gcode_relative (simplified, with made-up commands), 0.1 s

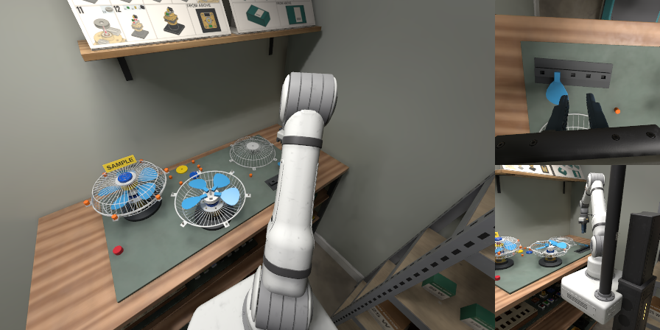R 511 -363 174, -4 0 -100, -26 96 1, 26. Base. Camera -2 111 707, 66 -35 -67, -47 -88 0

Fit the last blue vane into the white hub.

G91 G1 X1.1 Y-13.6 Z-18.2 A0.0 B0.1 C-2.3 S26.0
